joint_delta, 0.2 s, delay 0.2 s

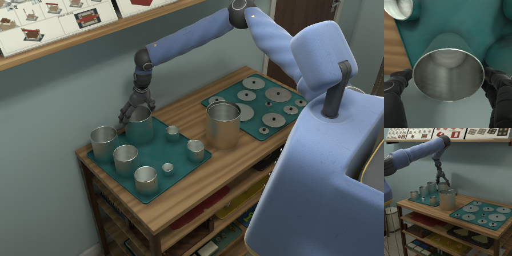R joints 106 23 -126 83 -56 2 71, 971 -175 977, 29 -4 -96, 18 98 1, 145, tips 0 -85 176, 15 83 178, -15 83 178. Torso joints 764. Base. Camera -160 812 2081, 49 -61 -63, -78 -62 -1

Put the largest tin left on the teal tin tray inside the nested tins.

R500500500500500500500488t500506500i500494500m500494500 B500500500
